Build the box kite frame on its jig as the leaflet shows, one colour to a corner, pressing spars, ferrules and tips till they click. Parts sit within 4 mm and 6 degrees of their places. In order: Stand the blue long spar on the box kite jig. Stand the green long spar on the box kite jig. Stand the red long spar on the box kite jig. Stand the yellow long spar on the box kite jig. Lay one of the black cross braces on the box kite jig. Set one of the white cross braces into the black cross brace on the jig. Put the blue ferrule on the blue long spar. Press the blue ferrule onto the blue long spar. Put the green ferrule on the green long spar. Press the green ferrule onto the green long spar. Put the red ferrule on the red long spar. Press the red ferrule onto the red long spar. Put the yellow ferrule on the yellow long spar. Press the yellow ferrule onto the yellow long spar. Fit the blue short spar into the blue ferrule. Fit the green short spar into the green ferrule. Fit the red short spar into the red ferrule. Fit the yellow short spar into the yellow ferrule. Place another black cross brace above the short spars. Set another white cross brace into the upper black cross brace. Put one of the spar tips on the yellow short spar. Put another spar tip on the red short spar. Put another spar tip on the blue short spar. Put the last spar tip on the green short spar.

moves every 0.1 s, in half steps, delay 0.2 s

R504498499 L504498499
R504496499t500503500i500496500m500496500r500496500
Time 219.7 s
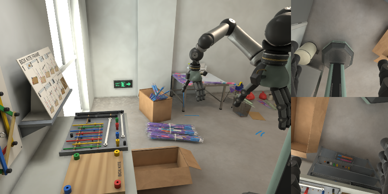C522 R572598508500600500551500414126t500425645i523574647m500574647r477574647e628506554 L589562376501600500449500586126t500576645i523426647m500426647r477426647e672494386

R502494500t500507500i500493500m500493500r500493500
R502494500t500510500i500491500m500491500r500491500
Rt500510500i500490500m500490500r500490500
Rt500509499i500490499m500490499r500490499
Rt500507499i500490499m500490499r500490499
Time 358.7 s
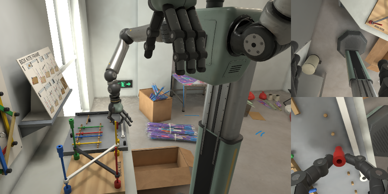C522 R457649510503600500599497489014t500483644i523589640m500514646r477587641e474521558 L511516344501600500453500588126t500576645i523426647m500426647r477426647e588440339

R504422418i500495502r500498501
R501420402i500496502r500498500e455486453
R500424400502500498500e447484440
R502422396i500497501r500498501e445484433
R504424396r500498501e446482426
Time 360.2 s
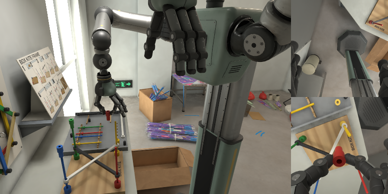C522 R461592434503600501599497489014t500483644i523578645m500514646r477578645e449492497 L512516343501600500453500588126t500576645i523426647m500426647r477426647e588440339

R545488386e520490385
R548498392e525504390
R541506411
R530510438
R518514464
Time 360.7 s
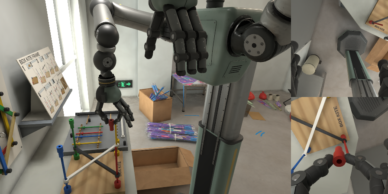C522 R471588403504600501599497489014t500483644i523578645m500514646r477578645e455489467 L512516343501600500453500588126t500576645i523426647m500426647r477426647e588441339

R510518486
R504514497
R500508502
hold
hold
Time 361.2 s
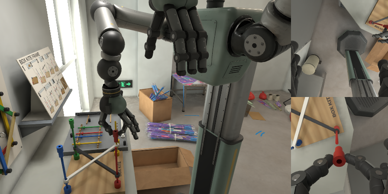C522 R475593395504600501599497489014t500483644i523578645m500514646r477578645e457492461 L512516343501600500453500588126t500576645i523426647m500426647r477426647e588440339

hold
hold
hold
hold
R501498506
R499498506
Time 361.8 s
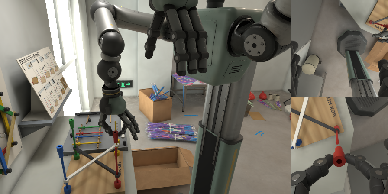C522 R475593395504600501599497489014t500483644i523578645m500514646r477578645e457493461 L512516343501600500453500588126t500576645i523426647m500426647r477426647e588441339

hold
R501500504
hold
hold
R501514508498500500500
R500528512
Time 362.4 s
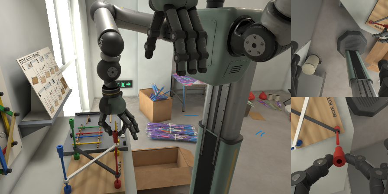C522 R474593395504600501599497489014t500483644i523578645m500514646r477578645e457493461 L512516343501600500453500588126t500576645i523426647m500426647r477426647e588441339

R500526510498500500500
R500518502
R500514498
R502514500
hold
